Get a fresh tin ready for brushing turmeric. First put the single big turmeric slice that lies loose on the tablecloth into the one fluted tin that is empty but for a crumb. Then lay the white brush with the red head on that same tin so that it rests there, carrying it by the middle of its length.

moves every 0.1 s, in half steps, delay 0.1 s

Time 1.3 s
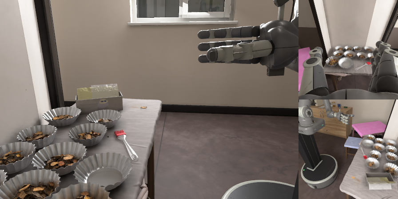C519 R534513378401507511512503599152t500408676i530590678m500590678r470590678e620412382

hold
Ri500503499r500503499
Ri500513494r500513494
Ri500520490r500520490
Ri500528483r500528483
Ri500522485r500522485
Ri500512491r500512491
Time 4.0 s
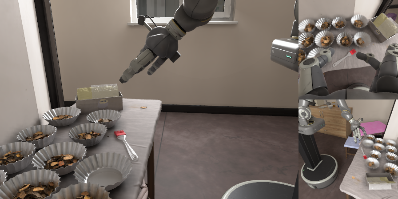C519 R486538433433572518528502596062t500447676i530619662m500532660r470619662e588405416

R468540593494506467500t500512487m500497500
R480542596493506469500t500512484
R491542599493506471500t500511489
R506542597494504474500t500506497
R521542594496504476500t500501504i500504497m500490497r500503497
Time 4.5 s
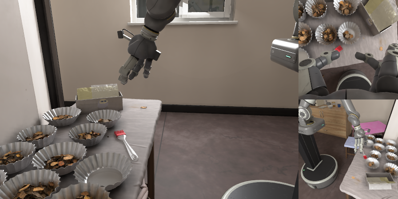C519 R480550460458589516534499594040t500466659i530619662m500529660r470619662e573414423

R536542592497504481500t500495504i500506495m500499500r500506495
R546540588497502487500t500500498m500501500
R551540585498500491500
R551542585t500503497
R546548586t500503499r500501499
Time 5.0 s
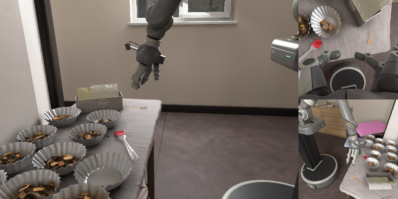C519 R491561485471595515535496594038t500466659i530625657m500528660r470624657e564419438

R542552587t500503499
R535558583
R523564578
R509564568
R496560555
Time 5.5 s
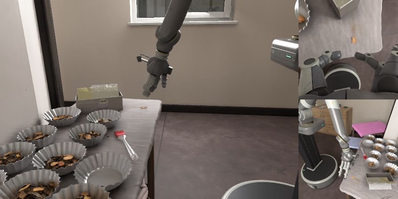C519 R501578507472595515535496594036t500469658i530625657m500528660r470624658e562426465

R488550538
R486538523
R489522512
hold
R500500500
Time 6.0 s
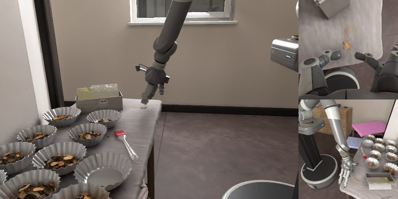C519 R498588515471595514535496594036t500469658i530625657m500528660r470624658e558437476

hold
hold
R498500501
R493502502
R491504502
R491504502
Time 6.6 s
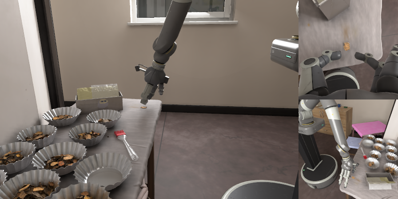C519 R497589516471595515535496594036t500469658i530625657m500528660r470624658e558438476

R491502502
R489504501
R489504501
R491504502
R491504502
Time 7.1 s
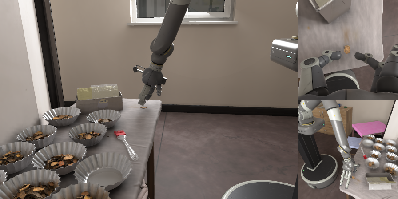C519 R494590516471595515535496593036t500469658i530625657m500528660r470624658e556440475

R491506502
R493506502
R493506502
R493506502
R493508502
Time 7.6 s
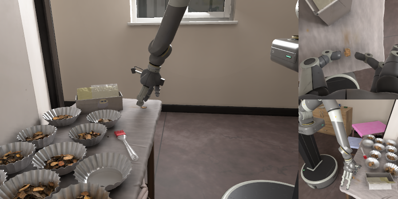C519 R492591517471595515535496594036t500469658i530625657m500528660r470624658e555442475

R496508501
R498508501
R498508500
R500510500
R502510500
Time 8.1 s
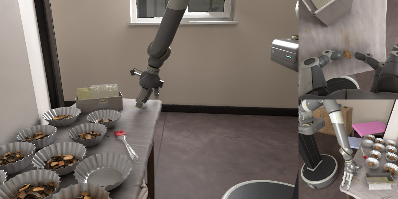C519 R491594517471595515535496594036t500469658i530625657m500528660r470624658e553445475

R504510499
R504510499
R502510499
R502510500
R502510500
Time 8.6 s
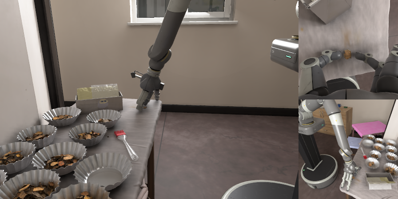C519 R492597517471595515535496594036t500469658i530625657m500528660r470624658e553446477

R500500500r500502498
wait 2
Rr500504496
hold
Rr500505495
Rt500501501m500499501r500501499
Rt500505500m500496500
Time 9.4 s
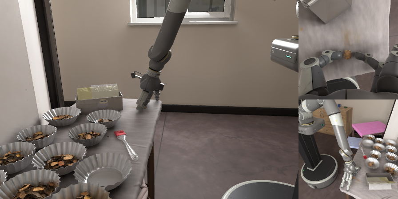C519 R492597517471595515535496593035t500469657i530625657m500528660r470625657e553447477

Rm500495500
Rt500504500m500495500
Rt500503500m500495500r500500499
Rm500495500
Rt500503500m500495500
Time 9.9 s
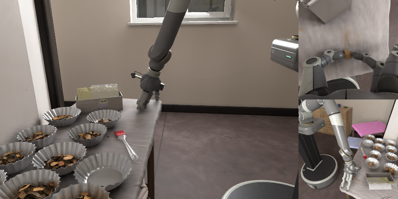C519 R492597517471595515535496593024t500474658i530625657m500522660r470623658e553447477

Rt500503500m500495500
Rt500504500m500495500
Rt500504500m500495500
Rt500504500m500495500
Rt500500499m500498499
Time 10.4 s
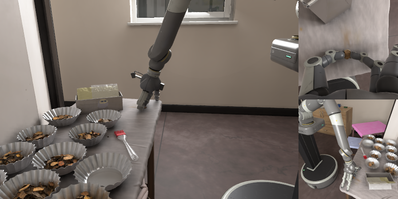C519 R492597517471595515535496593015t500478658i530625657m500516661r470622660e553447476

Rt500502498i500497502m500495497r500501500
Ri500492507m500494496r500496504
Rt500503498i500490509r500491507
R500494500t500504498i500491507m500494497r500492506
R500488498i500493505
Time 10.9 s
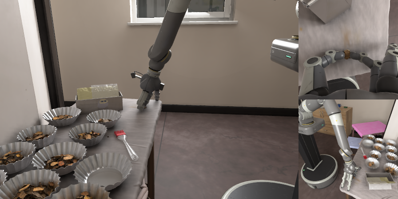C519 R492597517471595515535496593013t500478658i530615665m500514660r470621660e553447476

R499482498i500493504r500492506
R500478502i500495503m500495498r500492505
R500474502t500503499i500496502m500497499r500492505
R500472500t500502499i500497501m500498499r500493504
R500480500i500499500r500497502
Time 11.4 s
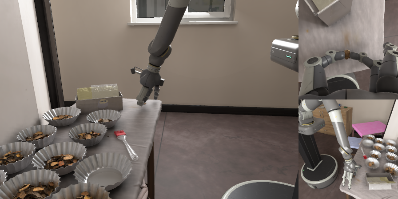C519 R492591517471595515535496594012t500479658i530606671m500514660r470608669e554443475

Ri500502498r500501500
R500498500i500504498r500503499
hold
R500498500i500503499m500497499r500501499
R500488500501498502500i500501499r500502498
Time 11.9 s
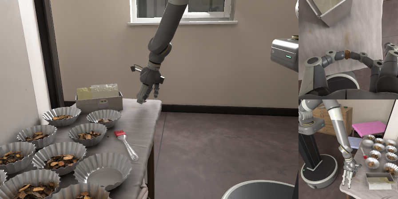C519 R492589517471595515535496593013t500478658i530609669m500514660r470609669e555441473

R499470498501496502500
R497456479501494502500r500501499
R492454450501492504500
R486462424502488507500
R482472407504486507500
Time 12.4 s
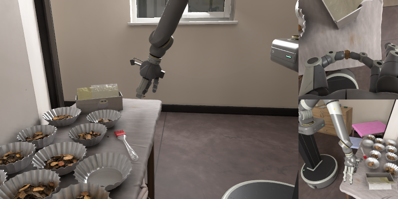C519 R491579509467593514530496595013t500479658i530610668m500514660r470610668e559433471

R481482396504484509500
R480490392502484509500
R482494394502482509500
R480496394502480509500
R480498394502480507500
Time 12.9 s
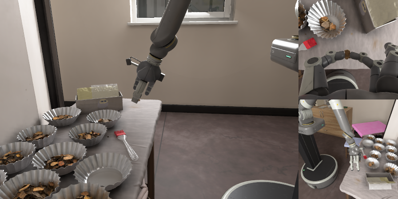C519 R485576480457590511515495599013t500479658i530610668m500514660r470610668e562427466

R480498394500480506500t500502499m500496498r500499501
R480498392500480506500i500499501m500497498
R480498394501480504500
R480498392500480500500i500501500
R480496392500480500500
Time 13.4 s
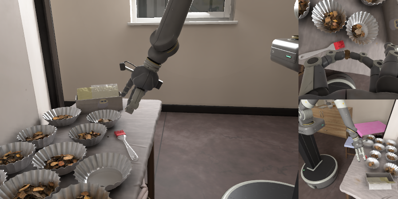C519 R479575451452587504496493600013t500478658i530609669m500514660r470610669e559427457

R480496394502480499500
R479496396503482497500
R479496396503484497500r500501499
R480498402503484497500
R480498408503486497500
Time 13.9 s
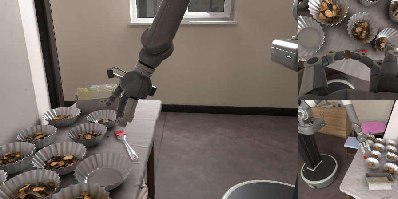C519 R474574421454589497479492597012t500479658i530611668m500514660r470610668e557428433

R481498406503488495500
R481500404503488495500e523530378
R480502400503488497500
R482508402503490497500
R483518411502494499500
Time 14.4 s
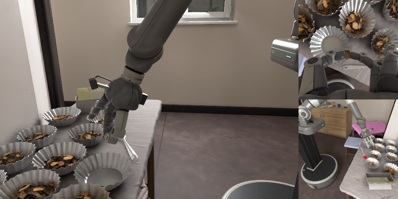C519 R468575395458591494467491594012t500478658i530611668m500514660r470610668e561436402

R487526429
R491530461
R496528484
R499518498
R500504500
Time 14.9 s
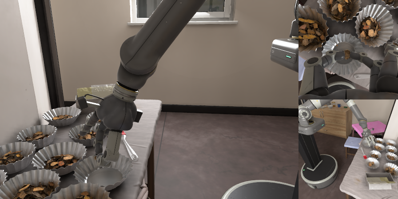C519 R466582382459591495465490593012t500479658i530611668m500514660r470610668e563447389

hold
hold
R507514504500504498500
R513528505500510498500
R511542505500510498500
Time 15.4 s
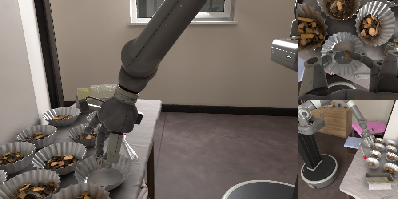C519 R467584382459591495467490594012t500479658i530611668m500514660r470610668e562448388

R507548504
R503542503500504500500
R502528500t500501500
R500514500m500499500
Rt500499500m500501500
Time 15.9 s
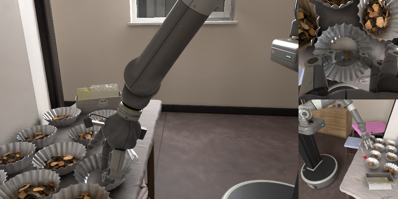C519 R469594383460592498472490595012t500478658i530611668m500514660r470610668e560455386

Rt500498500m500503500
Rt500496500m500504500
Rt500498500i500505496m500506500r500505496
Ri500509493r500510493
Rt500501500i500511492r500511492
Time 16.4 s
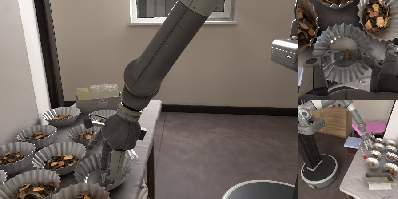C519 R468594383460591497472490595020t500476658i530613666m500519660r470612666e560455386

Ri500509493r500509493
Ri500506495
Rr500503497
hold
Ri500501499
R500498500r500501499
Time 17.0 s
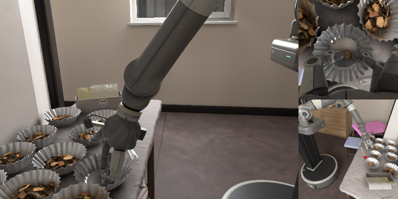C519 R468594383460591497472490595021t500477658i530624657m500521660r470624657e560455386

R500486500
R500470500t500499500m500502500
R501450502500506500500
R503438505500514502500
R504436509499524504500t500499500
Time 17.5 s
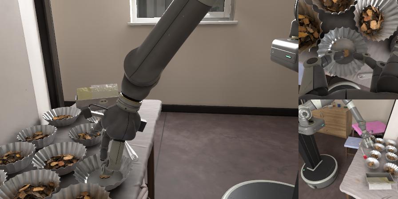C519 R469586383459591499475490596023t500476658i530625657m500522660r470624657e563451385

R506440518499534506500
R508450527499538506500
R511462536501538504500
R512476540501536504500
R512486542500536506500
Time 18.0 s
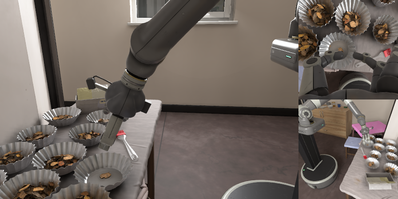C519 R471572391456589511507491599024t500476658i530625657m500523660r470624657e575447375

R511494544500538506500
R513500545501538504500
R512502542501536502500
R511504544501536502500
R511506544500538502500
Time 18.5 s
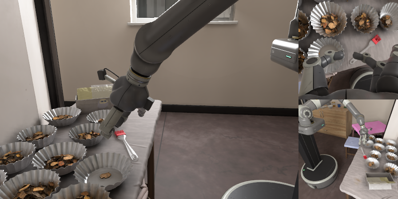C519 R474571403459588525542493591024t500475658i530625657m500523660r470624657e582454366

R512506542500538502500
R510506544500536502500
R510508544500536502500
R511514546498538501500
R511520544498538501500
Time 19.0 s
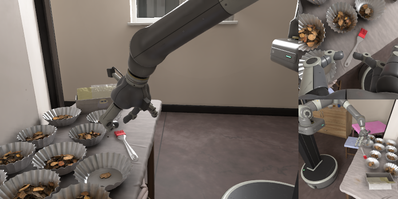C519 R477573415469587537571495570024t500475658i530625657m500523660r470624657e581464363

R510528544498536501500
R510540540498536500500
R507552531496534499500
R503558519496528501500
R502552509498516501500
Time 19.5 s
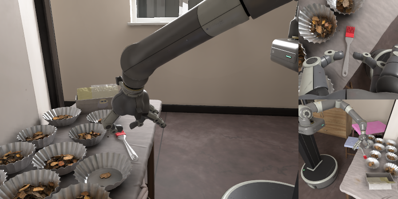C519 R480584425482588543591498542024t500475658i530625657m500523660r470624657e575475365

R501538502500506500500
R500520500
R500506500
hold
hold
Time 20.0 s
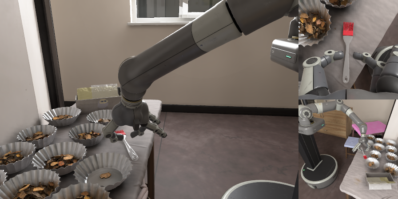C519 R480591426484588544593498537024t500475658i530625657m500523660r470624657e572482366

hold
R500504502
R499508504
R499510504
R499510504
R500512502
